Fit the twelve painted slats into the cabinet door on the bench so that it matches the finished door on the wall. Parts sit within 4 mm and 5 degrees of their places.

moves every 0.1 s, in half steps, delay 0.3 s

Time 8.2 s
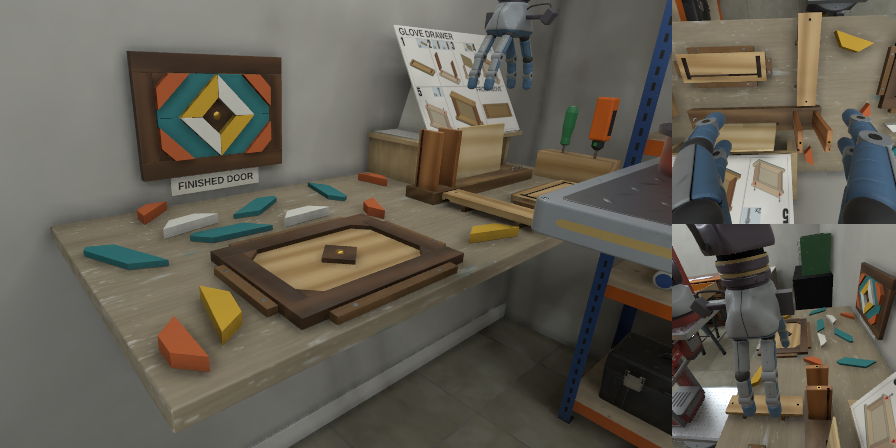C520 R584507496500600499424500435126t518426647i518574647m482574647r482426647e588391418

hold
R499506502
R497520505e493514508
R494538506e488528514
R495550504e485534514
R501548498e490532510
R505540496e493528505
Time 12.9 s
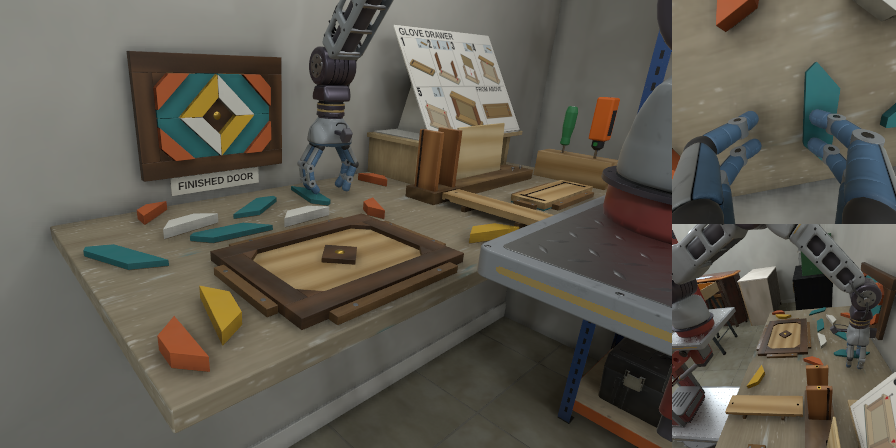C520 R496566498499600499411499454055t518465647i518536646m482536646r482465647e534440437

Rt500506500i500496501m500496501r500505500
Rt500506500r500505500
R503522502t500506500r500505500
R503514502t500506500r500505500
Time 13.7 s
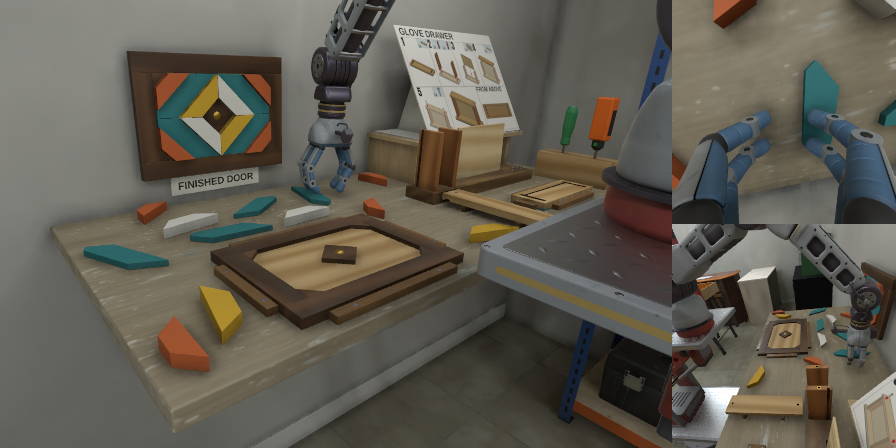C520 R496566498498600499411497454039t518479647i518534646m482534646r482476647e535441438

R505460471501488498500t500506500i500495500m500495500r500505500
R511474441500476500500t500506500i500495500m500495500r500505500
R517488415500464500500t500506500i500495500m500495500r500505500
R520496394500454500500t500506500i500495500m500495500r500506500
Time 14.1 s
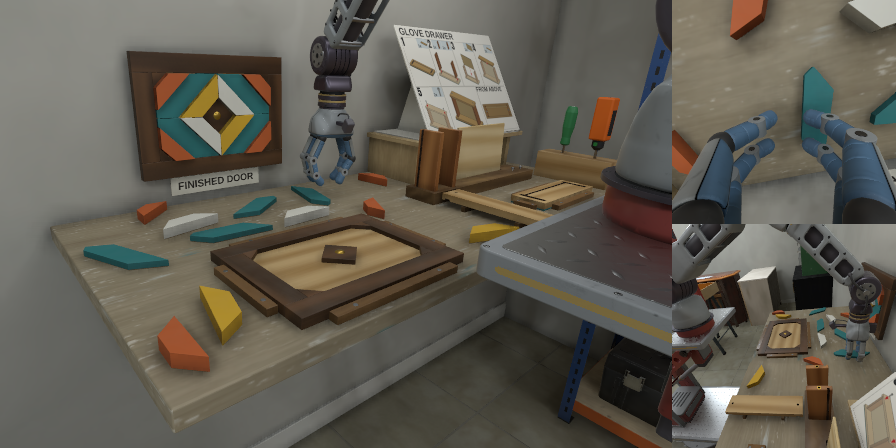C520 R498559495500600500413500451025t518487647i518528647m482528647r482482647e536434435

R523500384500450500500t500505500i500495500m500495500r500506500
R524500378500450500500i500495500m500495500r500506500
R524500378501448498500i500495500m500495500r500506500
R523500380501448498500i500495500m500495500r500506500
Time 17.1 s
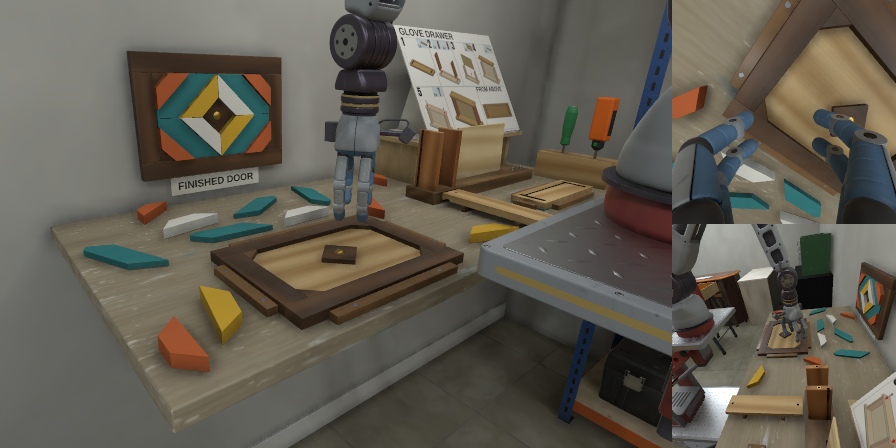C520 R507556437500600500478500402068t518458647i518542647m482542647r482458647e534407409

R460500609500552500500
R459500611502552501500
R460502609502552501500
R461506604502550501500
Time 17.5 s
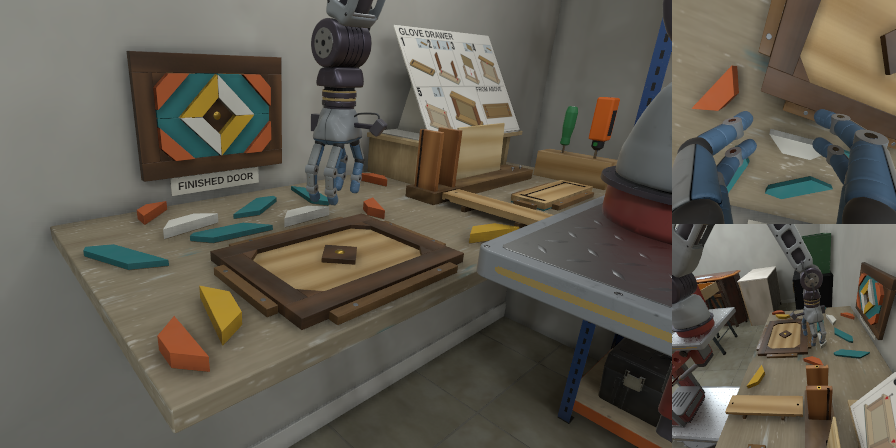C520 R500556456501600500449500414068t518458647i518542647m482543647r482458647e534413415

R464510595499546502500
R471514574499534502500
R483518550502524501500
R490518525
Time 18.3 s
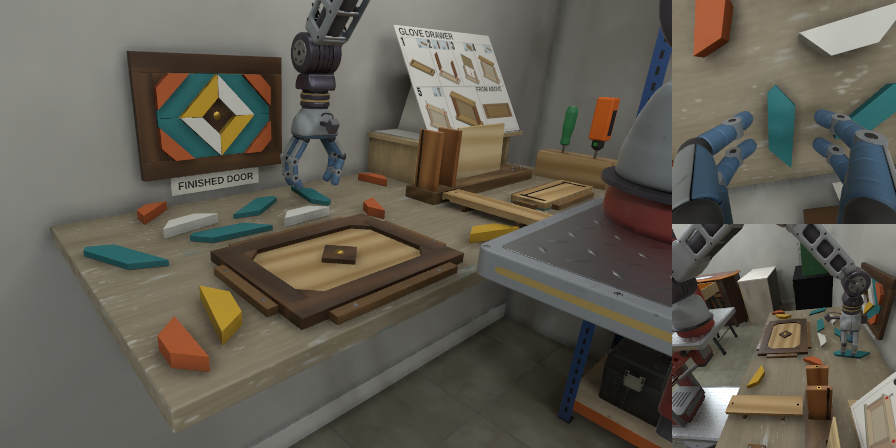C520 R489560487500600500414500449068t518458647i518542647m482543647r482458647e530433430

hold
hold
R500510504500504500500t500502500i500498500m500498500r500502500
R497520510500506500500t500505500i500495500m500495500r500505500
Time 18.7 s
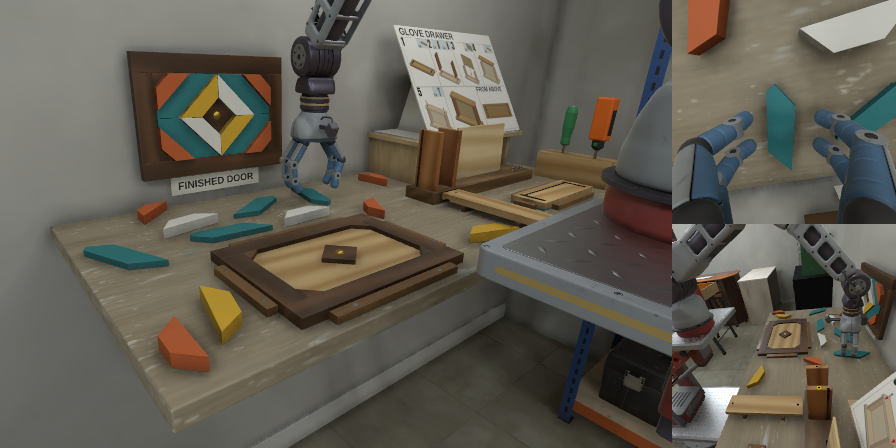C520 R489561487500600500414500449068t518458647i518542647m482543647r482458647e530434431

R498530511500506500500
R498530508500504500500t500505500i500495500m500495500r500505500
R500526504t500505500i500495500m500495500r500505500
R499518502t500505500i500495500m500495500r500505500
R500510500t500505500i500495500m500495500r500505500
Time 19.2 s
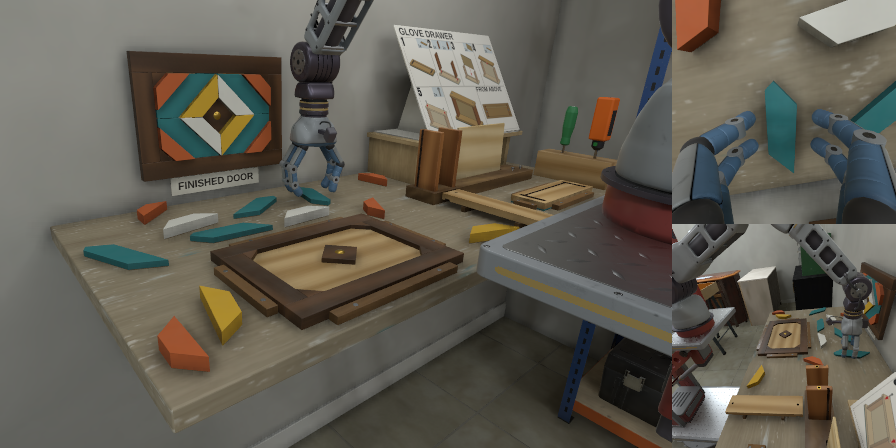C520 R488565488500600500412500452061t518462647i518539647m482539647r482461647e529437432

Rt500505500i500495500m500495500r500505500
Rt500505500i500495500m500495500
Rt500505500i500495500m500495500r500505500
Rt500505500i500495500m500495500r500505500
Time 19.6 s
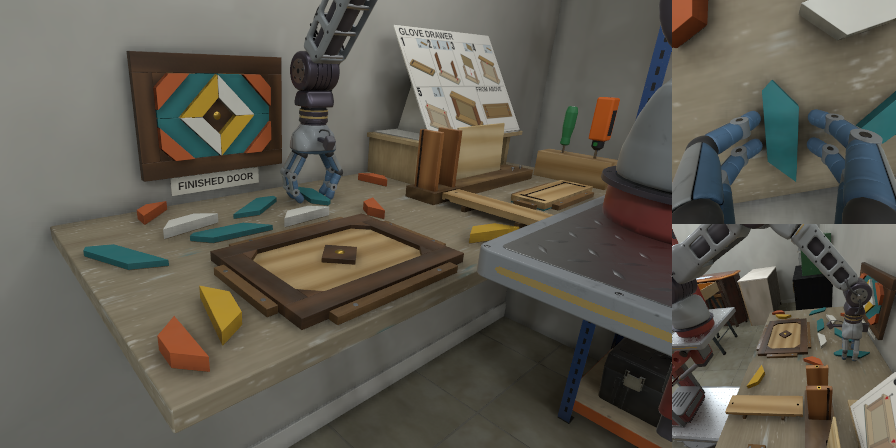C520 R488568489500600500412500453052t518467647i518535647m482535647r482465647e528440433

Rt500505500i500495500m500495500r500505500
R501498498t500505500i500495500m500495500r500505500
R501486498t500505500i500495500m500494500r500505500
R500470500t500505500i500495500m500494500r500505500
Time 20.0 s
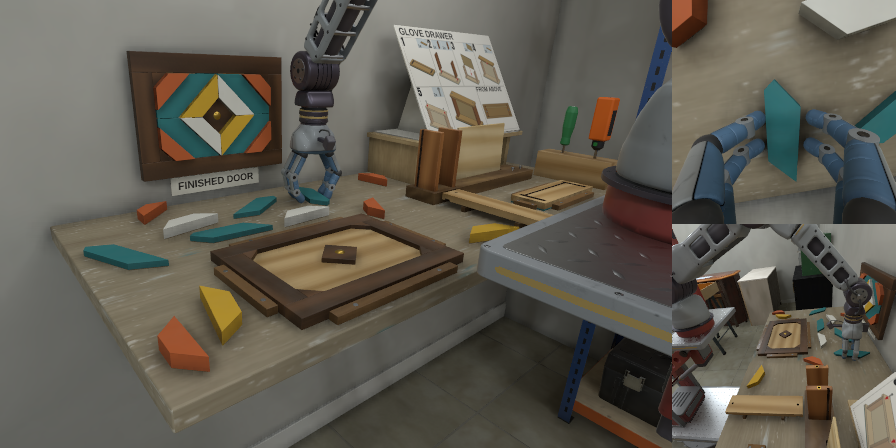C520 R488568489500600500412500453043t518473647i518532647m482531647r482468647e529440433

R501456498t500501500i500499500m500494500r500505500
R506454485500494500500t500502500m500498500r500501500
R512458468500486500500t500506498i500493498m500493498r500506498
R522474439500470500500t500510496i500486496m500487495r500512496
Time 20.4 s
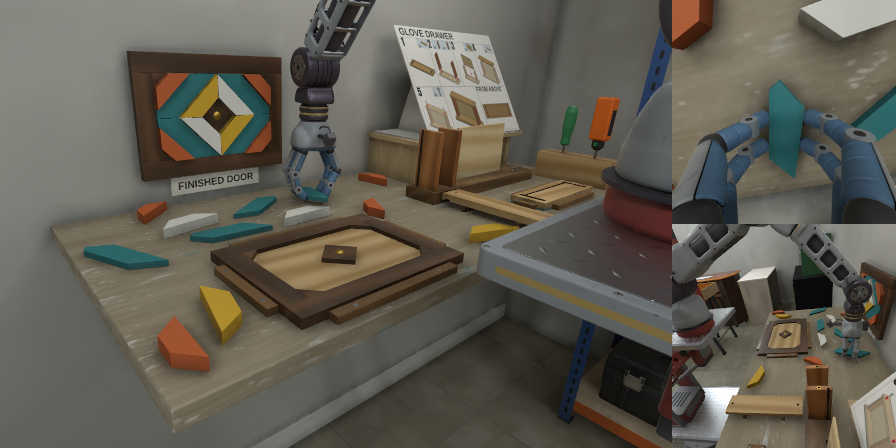C520 R488565489500600500412500453036t518477647i518529647m482526647r482474647e529438433

R532488412500456500500t500513495i500482495m500483494r500516495
R542498388500446500500t500512496
R545500378500442500500i500484496
R546500372499440497500r500514496
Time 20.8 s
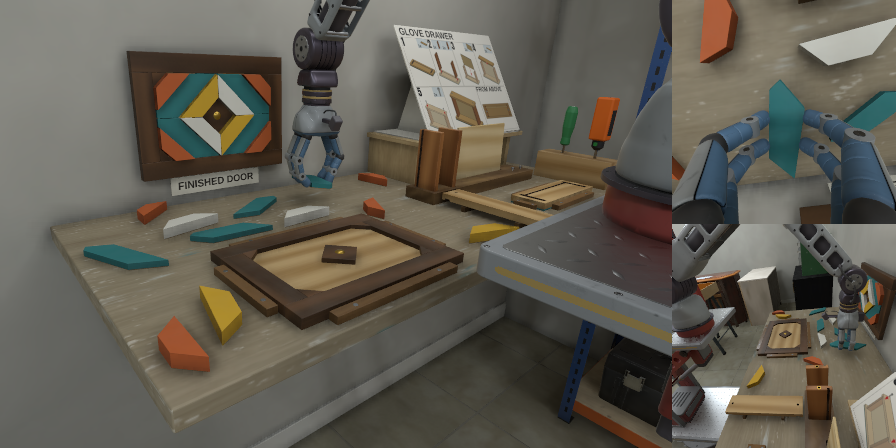C520 R490558482500600500417500444034t518478647i518528647m482525647r482475646e531429428

R548500373499438497500
R548502373498438499500
R546504376500440500500
R540508391500448500500
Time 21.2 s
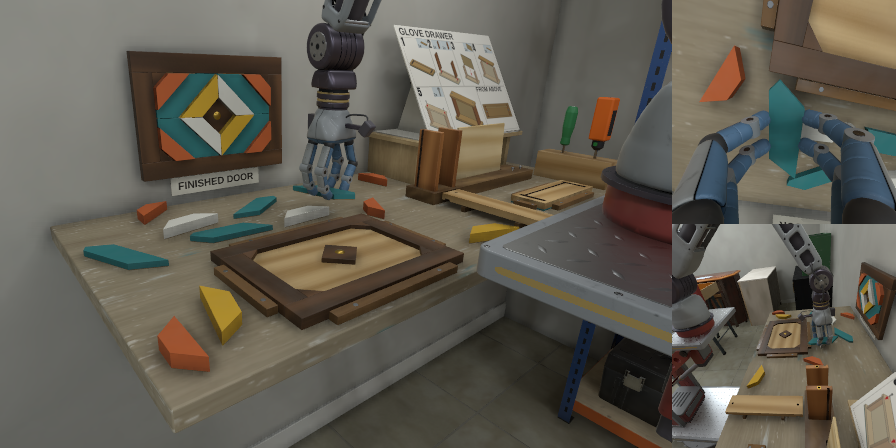C520 R499557459500600500445500417033t519478647i518527646m482524647r482475646e533416418

R532512412498458499500
R520516445498472499500
R511518469498486499500
R504518489
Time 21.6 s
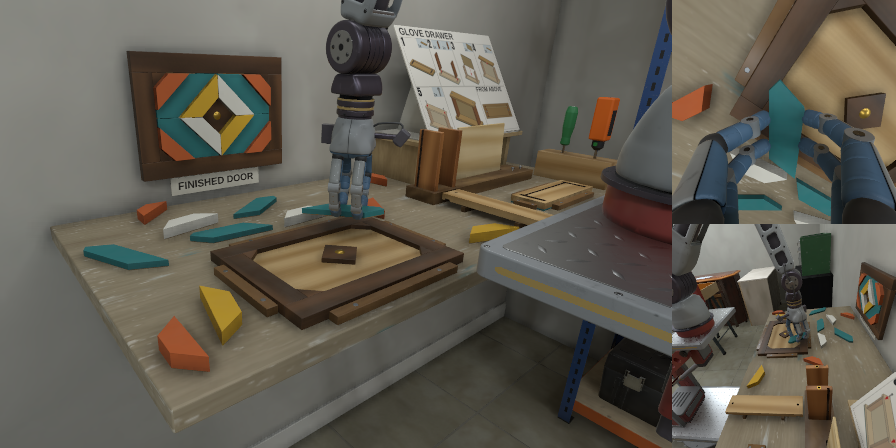C520 R508558434500600501483501401033t519478647i518527646m482524647r482475646e533407408

R502514497
R500508500500500500500
R499504502
hold
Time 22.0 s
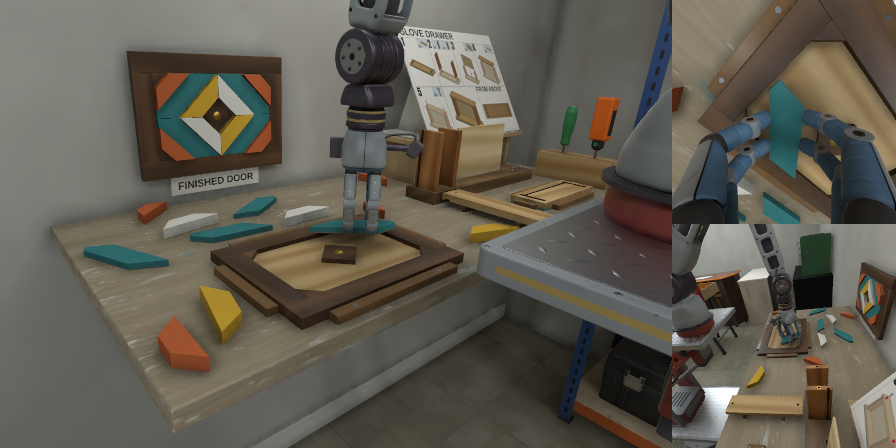C520 R511561426500600500496500400033t519478647i518527646m482524647r482475646e531408407

R500502500
hold
hold
hold
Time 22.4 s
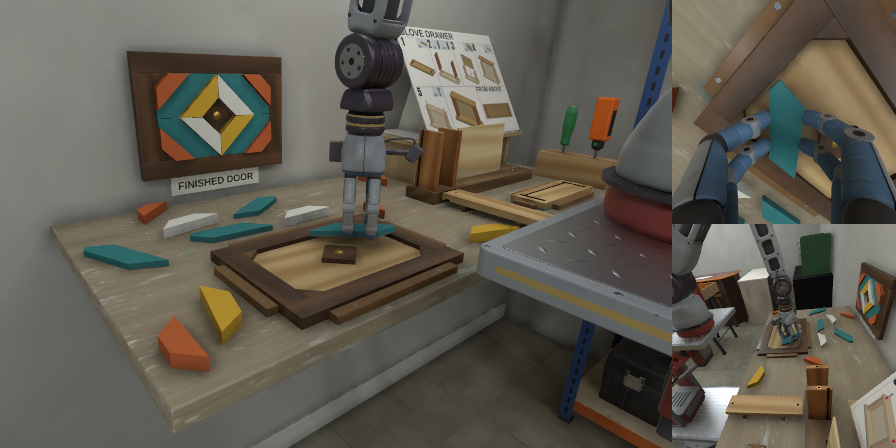C520 R511562426500600500496500400033t519478647i518527646m482524647r482475646e531409407

R501496503499496506500
R501494505499492513500
R503498506500494512500
R501504503
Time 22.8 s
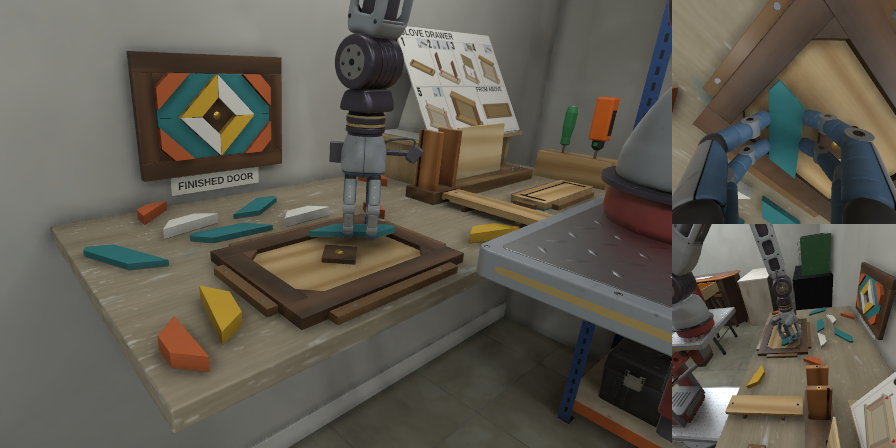C520 R511563426500600500496500400033t519478647i518527646m482524647r482475646e531409407

R500510500
R500512500
R499512502
R501508503
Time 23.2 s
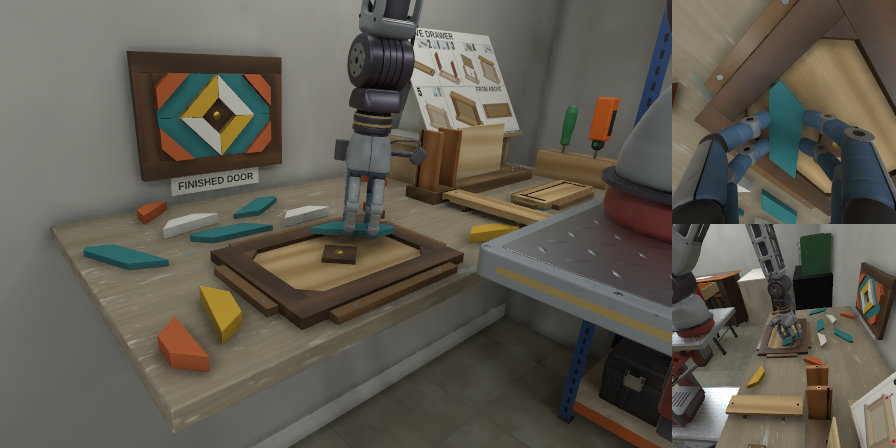C520 R511563427494600499499499400033t519478647i518527646m482524647r482475646e533408409

R501506503
R502506501
hold
R500502500
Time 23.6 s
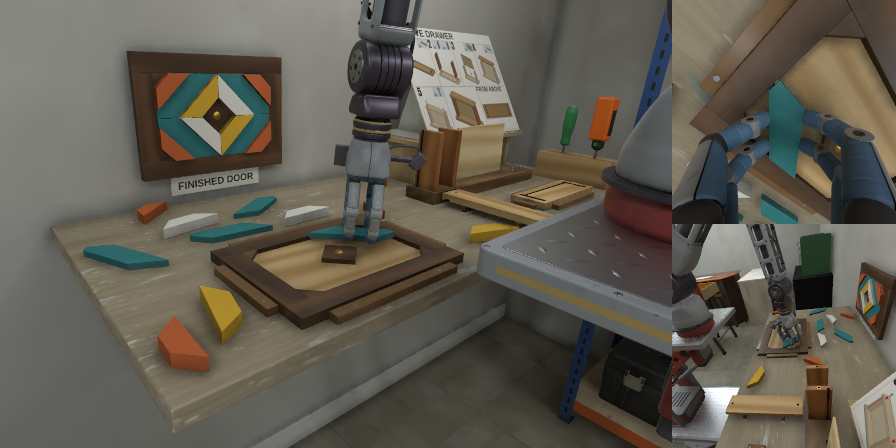C520 R511565427494600499500499400033t519478647i518527646m482524647r482475646e532410410

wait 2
Rt500510497i500487497m500486496r500512497
Rt500504499i500494499m500494499r500505499
Rt500499500i500501500m500501500r500499500
hold
Rt500499500i500501500r500499500
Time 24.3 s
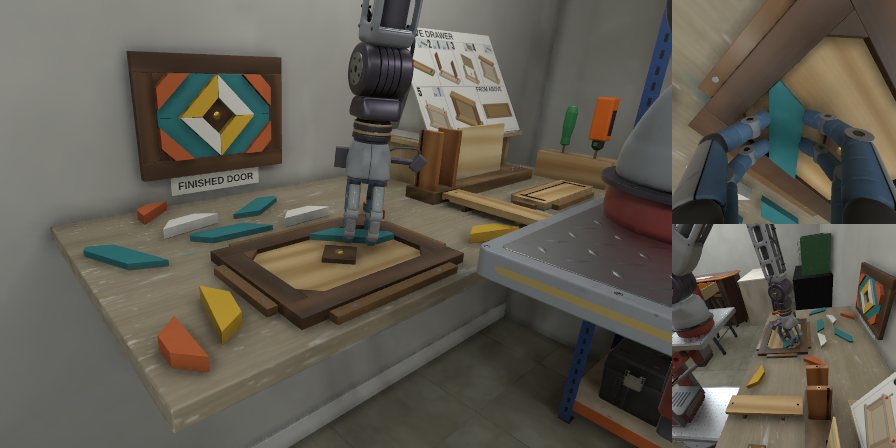C520 R511565427494600499499499400033t519478647i518527646m482524647r482475646e531411411

Rt500499500m500501500r500499500
Rt500498500i500502500m500502500r500498500
Rt500496500i500504500m500504500r500496500
Rt500496500i500505500m500503500r500497500
Rr500499500
Ri500504500r500501500
hold
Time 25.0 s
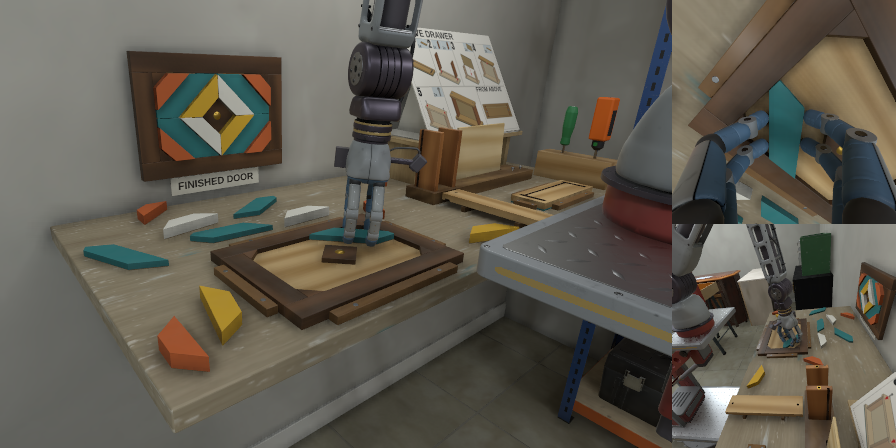C520 R511565427494600499499499400039t519475647i518530647m482528647r482472646e531411411

hold
R500492500t500495500i500503500m500502500r500498500
R500482500t500490499i500505500m500505499r500494500
R500470500t500489500i500508500m500509500r500490500
R497464501500502500500t500490500i500509500m500511500r500488500
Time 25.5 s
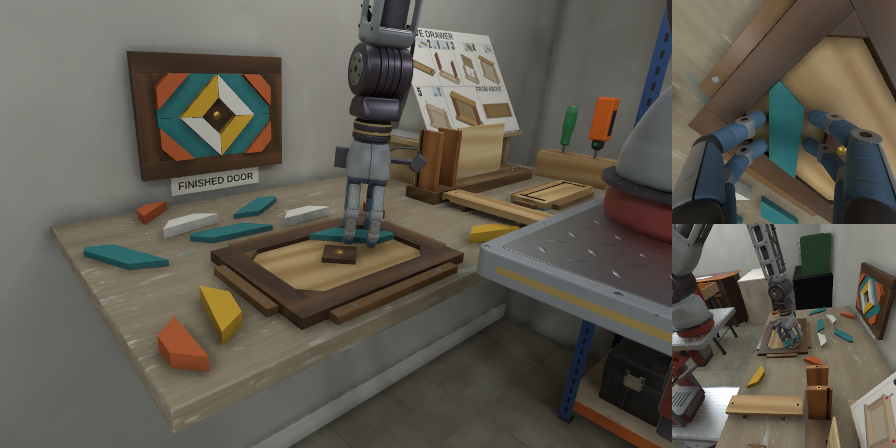C520 R511565427494600499499499400047t519472647i518535646m482530647r482471646e531411411

R490464510500510500500
R477470519498524499500i500503500
R458482536497544498500i500499500
R440492548497560498500i500498500
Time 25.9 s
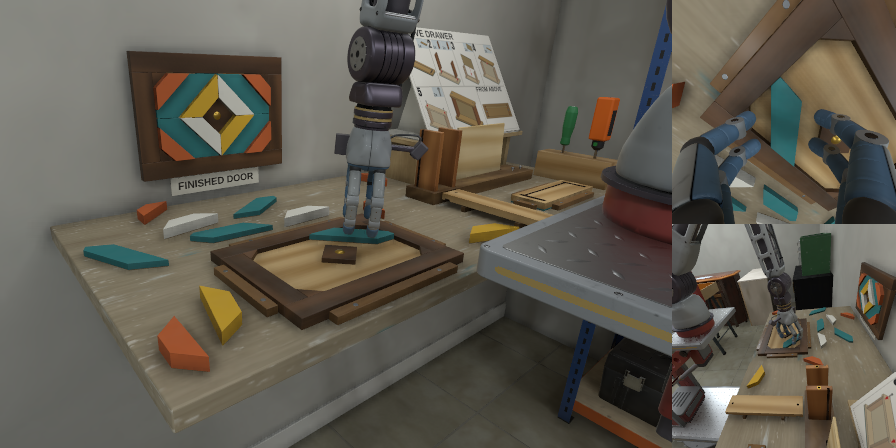C520 R511559428494600500498500400067t519460647i518543647m482539647r482461647e534407408

R429498559497570498500i500497500
R426500561497576498500i500498500
R424500564497580498500
R424500564497580498500
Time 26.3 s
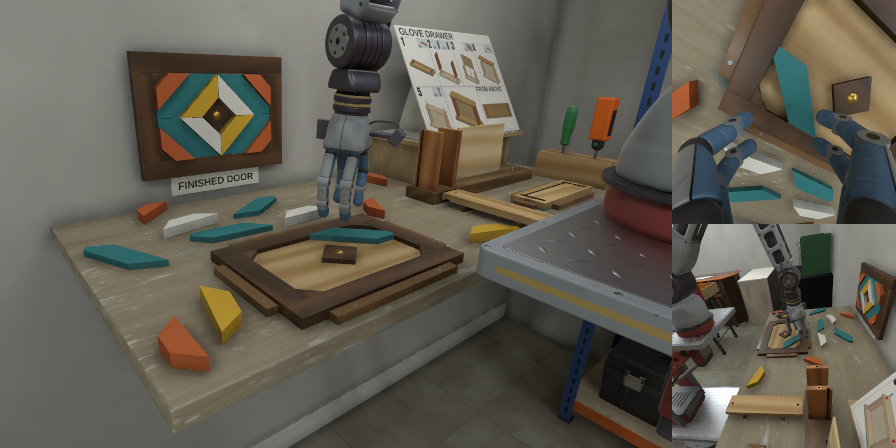C520 R502556435495600500467498406070t519458647i518544646m482542647r482458646e534407407

R424500564497580498500
R424500564498580499500
R424500564499580497500
R425500563499580497500
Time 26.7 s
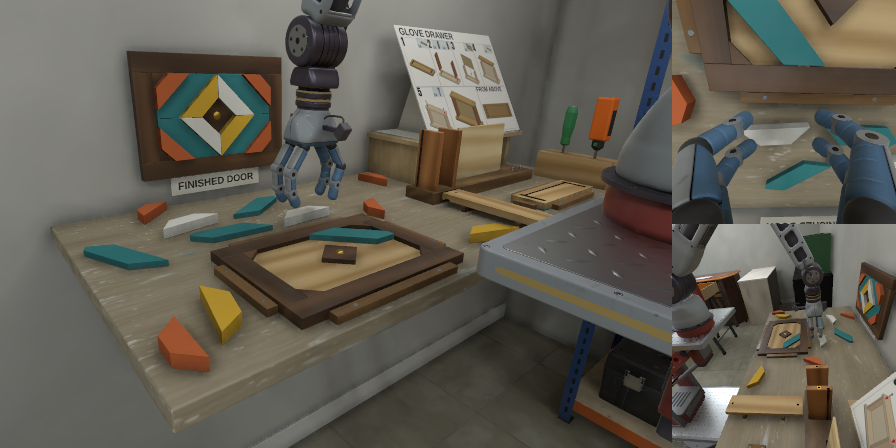C520 R487556448497600499423497437068t519458647i518542647m482542647r482458646e528414411

R428504560499576497500
R433510556500570500500
R447516543500554500500
R464518530500536500500
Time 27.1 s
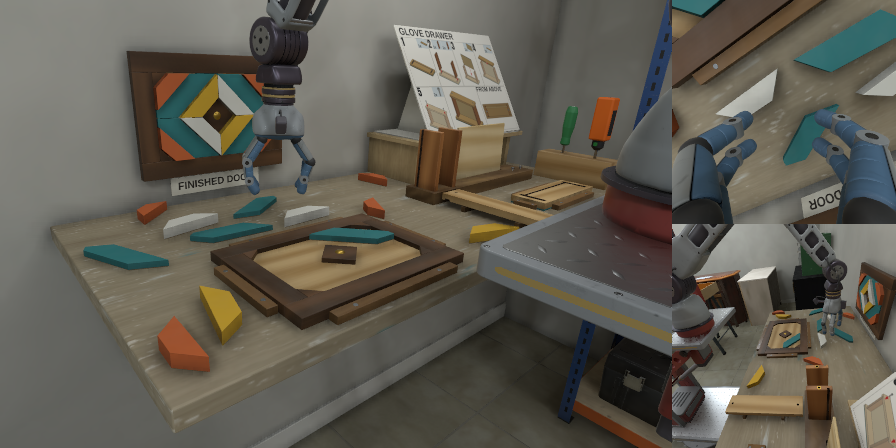C520 R470556463500600499400500493068t519458647i518542647m482542647r482458646e520427417

R482518515500518500500
R494516506502508501500
R500512500
hold
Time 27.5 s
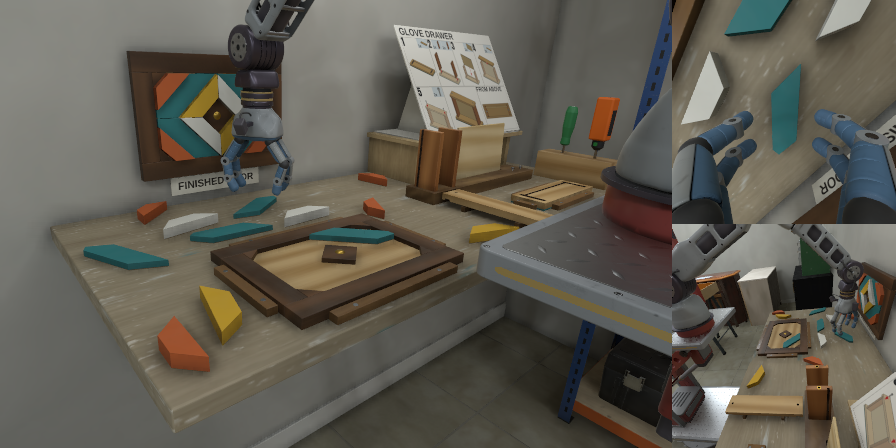C520 R462559469500600499402500520068t519458647i518542647m482542647r482458646e516436419

R500502500
hold
hold
R501510503t500504500i500496500m500497500r500504500
R502520504t500505500i500495500m500495500r500505500
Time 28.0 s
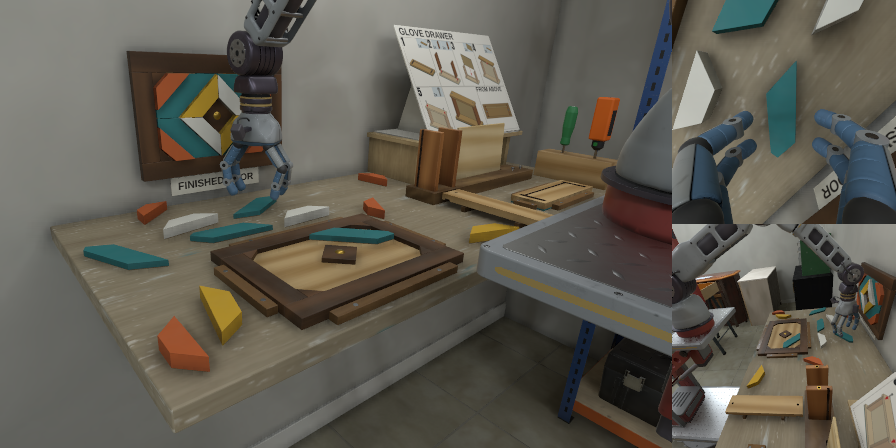C520 R462561470500600500403500522068t519458647i518542647m482542647r482458646e515438420

R504528505t500505500i500495500r500505500
R502528504t500505500i500495500m500495500r500505500
R501524503t500505500i500495500m500495500r500505500
R500516500t500505500i500495500m500495500r500505500
R500508500t500505500i500495500m500495500r500505500
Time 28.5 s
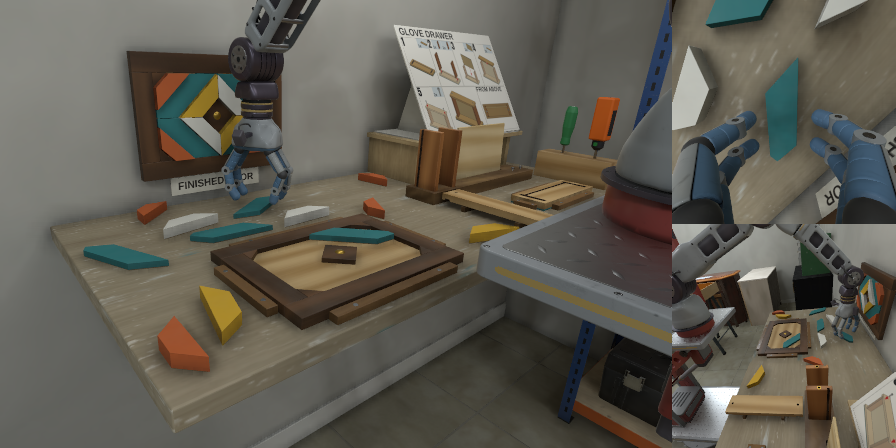C520 R462564470500600500402500522060t519462647i518538647m482538647r482462646e515440421

R500506500t500505500i500495500m500495500r500505500
Rt500505500i500495500m500495500r500505500
Rt500505500i500495500m500494500r500505500
Rt500506500i500495500m500494500r500505500
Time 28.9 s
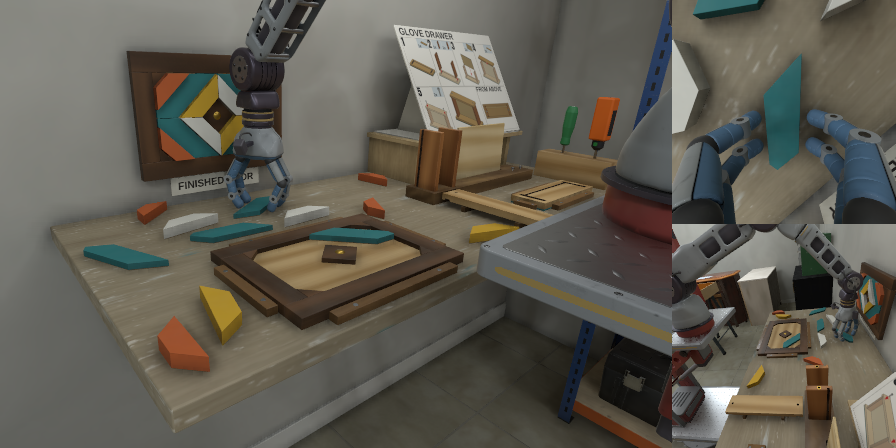C520 R462568470500600500402500522048t519469647i518532647m482533647r482467646e514442422

R500502500t500506500i500495500m500494500r500505500
R500494500t500506500i500495500m500494500r500505500
R500484500t500501500i500499500m500494500r500505500
R500468500t500503499i500497499m500497499r500501500
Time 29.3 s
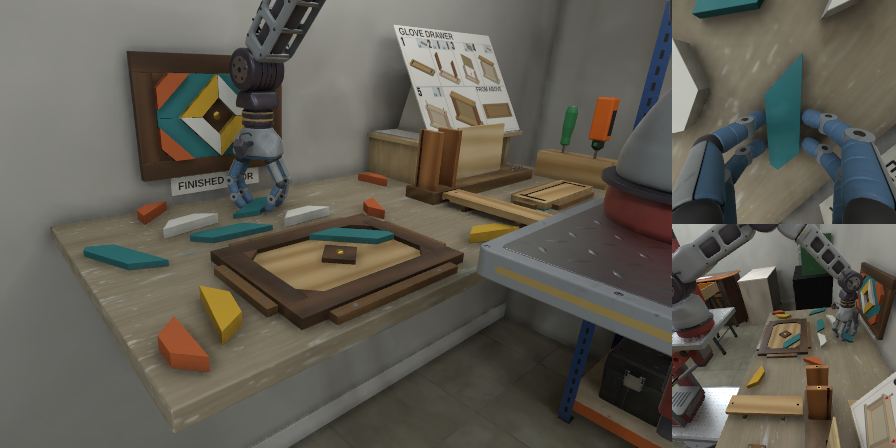C520 R463568470500600500402500522037t519474647i518527647m482527647r482472646e514442422

R502458497500498500500t500507497i500491497m500492497r500507498
R511456488t500511496i500486496m500486495r500513496
R526462476t500513496i500483495m500484495r500516495
R548474454500496500500
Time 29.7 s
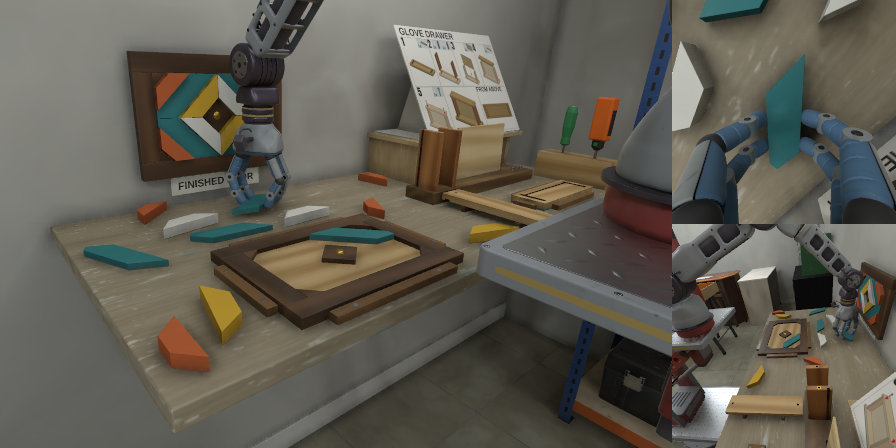C520 R462564471500600500402500522035t519475647i518526647m482525647r482474647e515439421

R571488433498494499500m500484495
R588498415498492499500r500514496
R597500408498490499500
R602500404500490500500
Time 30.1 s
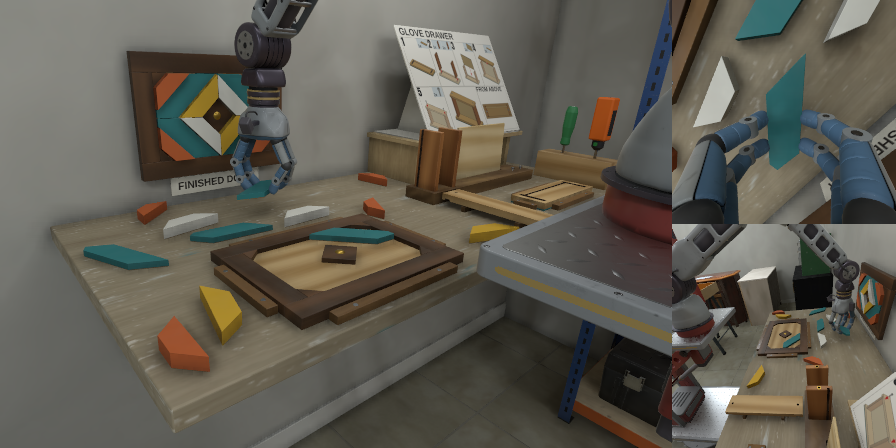C520 R467558466500600500402500520033t519477647i518525646m482524647r482475646e518430418

R602500404500490500500
R603500402499492497500
R603500402499492497500
R602502404498492499500
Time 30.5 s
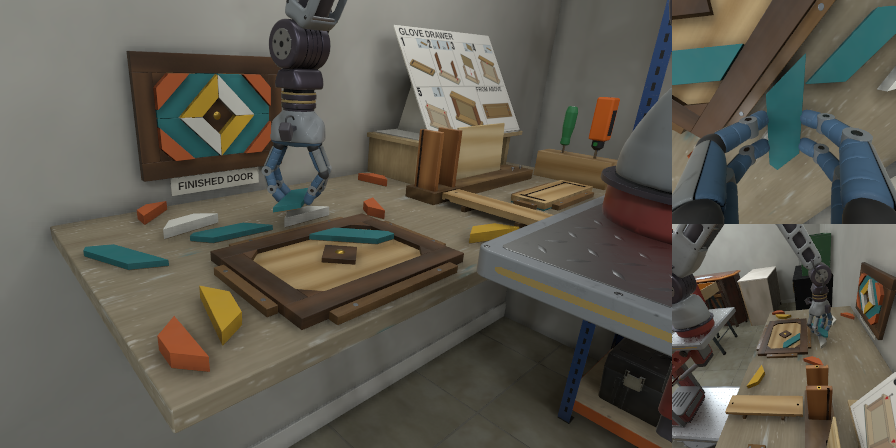C520 R486557448499600500401499514033t519477647i518525646m482524647r482475646e525416411

R600504407498490499500
R586508418498492499500
R571510433498494499500
R546512457498496499500
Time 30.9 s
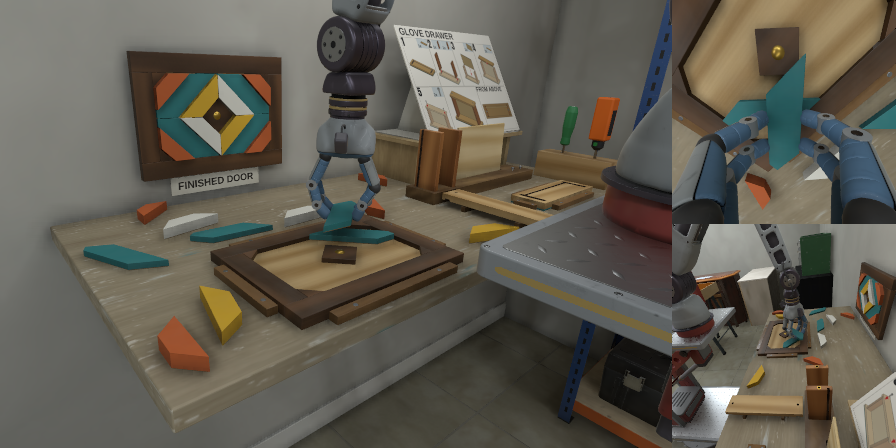C520 R506557428500600500400500508033t519477647i518525646m482524647r482475646e532406405

R525512477
R508512491
R502512497
R500508500
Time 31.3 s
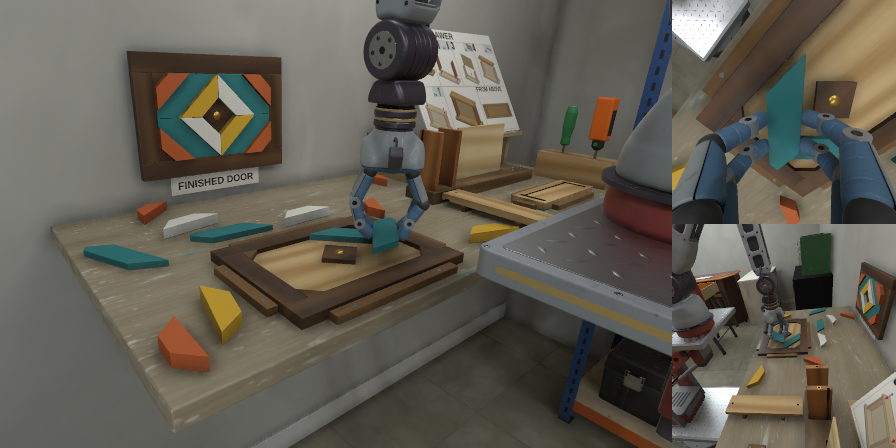C520 R521559414500600500400500504033t519477647i518525646m482524647r482475646e534403402

hold
hold
hold
hold
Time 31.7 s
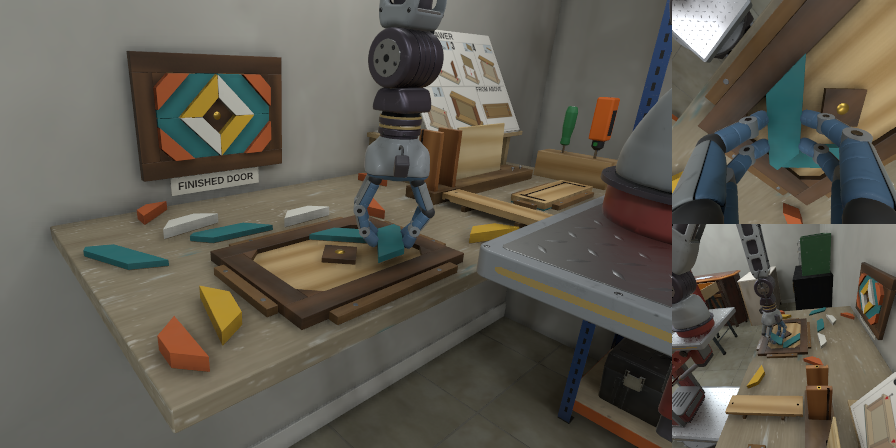C520 R522561413500600499400500503033t519477647i518525646m482524647r482475646e533405403

R502504504500502500500
R503506506
R504508505502502501500
R502508501
R500510500
R499510502
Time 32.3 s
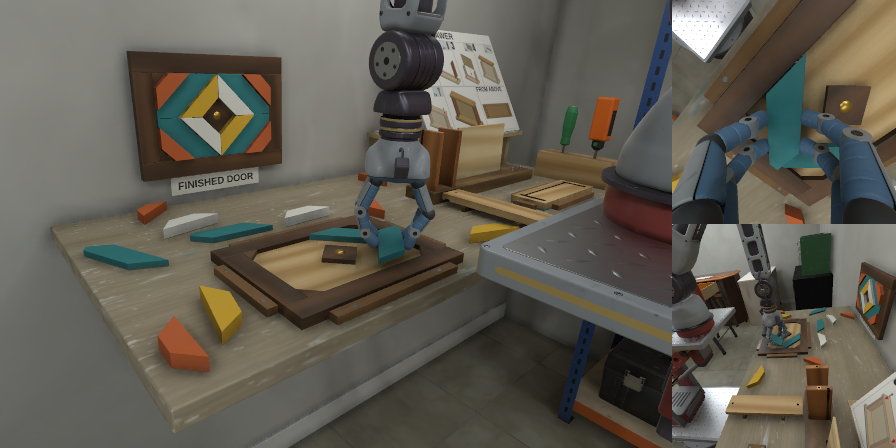C520 R523562414500600499400500504033t519477647i518525646m482524647r482475646e533405404

hold
R499502502
R497504501
R498508499
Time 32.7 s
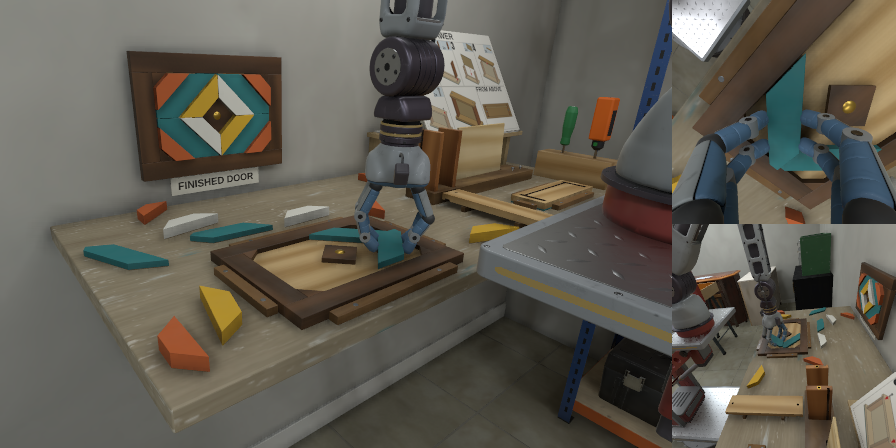C520 R523564414500600500400500505033t519477647i518525646m482524647r482475646e532407406

R500510500
R502508501
R502506501
R503504499
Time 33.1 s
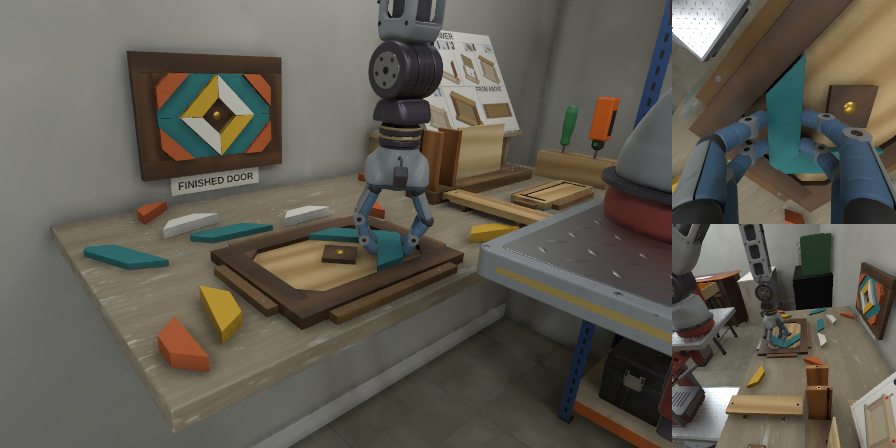C520 R522565414500600500400500505033t519477647i518525646m482524646r482475646e531408406

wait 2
R500504500t500505499i500492498m500492498r500507498
Rt500499500i500499500m500499500r500500501
Ri500501500m500501500r500499500
Rt500499500
Rt500499500i500501500m500501500r500499500
Ri500501500m500501500r500498500
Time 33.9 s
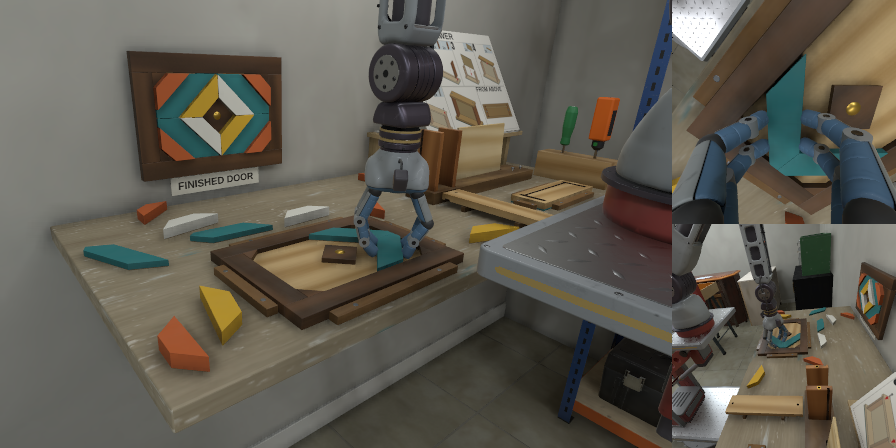C520 R523566414500600500400500505035t519476647i518526646m482525647r482475646e530409407

Rt500496500i500504500m500504500r500496500
Rt500496500r500495500
Rt500495500i500504500m500504500
Ri500504500m500504500r500496500
hold
Ri500503501
Rt500498501i500501501m500501501r500499501
Rt500501500i500498500m500497500r500502500
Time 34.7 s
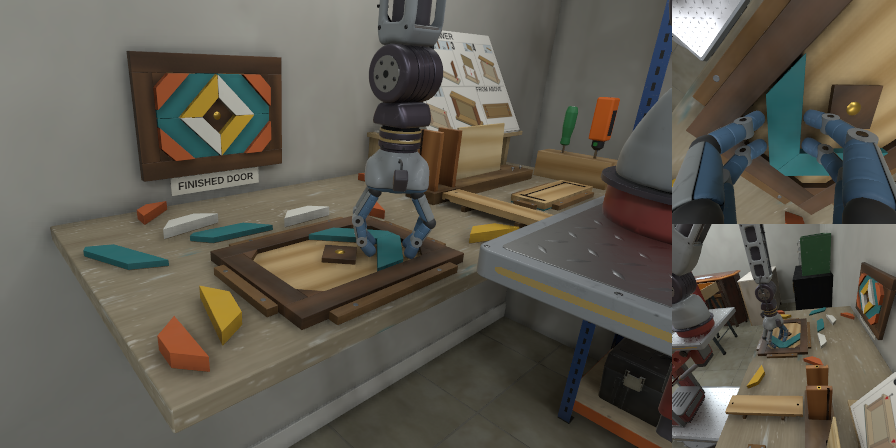C520 R523566414500600500400500505044t519471646i518531646m482530646r482469646e530409407

Rt500506499i500491499m500491499r500508499
R501502498t500508498i500489498m500488497r500511498
R501494498t500504499i500493499m500493499r500507499
R501484498t500496500i500502500m500503500r500498500
R500470500t500492501i500507501m500508501r500493501
R496462502500502500500i500508501m500508501r500493501
R482460503500508500500i500506501r500494501
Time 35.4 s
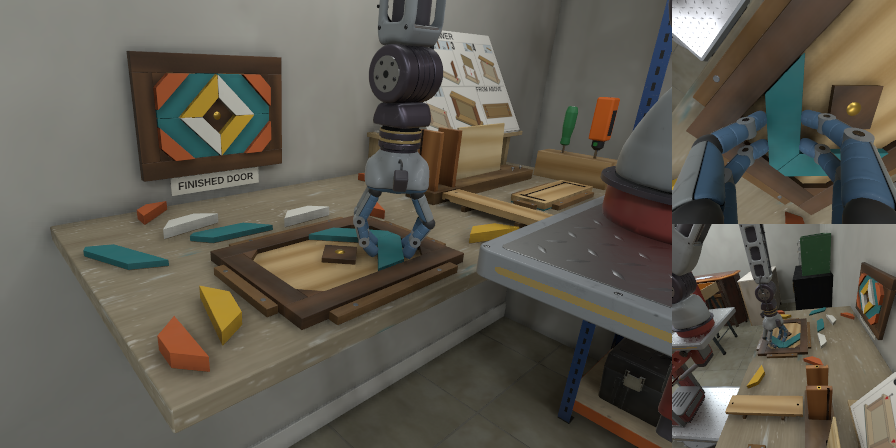C520 R523565414500600500400500505035t519475645i518526646m482525646r482474645e530409407

R461466508500514500500
R429478515500524500500r500499500
R405492521498532499500
R386500526498538499500
